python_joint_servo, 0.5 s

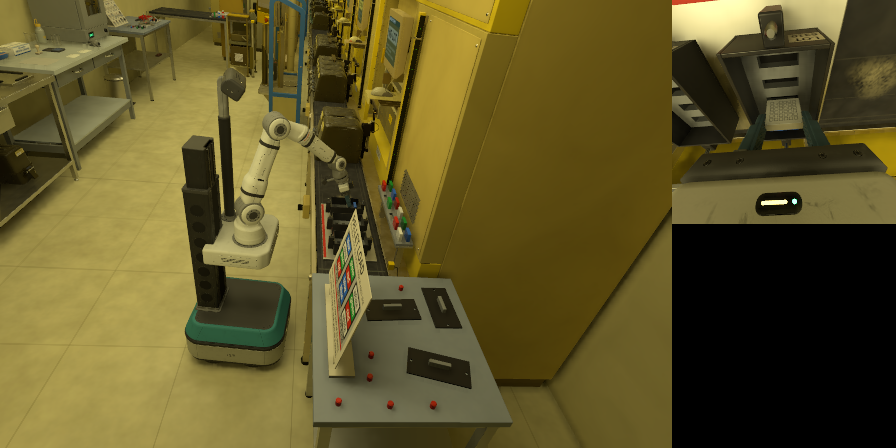R joints -30 12 118 -17 31 37, 515 220 41, 37 4 -93, -10 99 0, 50. Torso joints 304. Base. Camera 417 -1481 1048, 2 83 -56, 99 4 10
arm.servo_j([-0.517, 0.213, 2.056, -0.293, 0.545, 0.639])
arm.gripper.move(0.050)
torso.move(0.304)
base.move(0.000, 0.000, 0.000)

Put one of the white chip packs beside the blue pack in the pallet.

arm.servo_j([-0.517, 0.225, 2.066, -0.309, 0.525, 0.665])
arm.gripper.move(0.042)
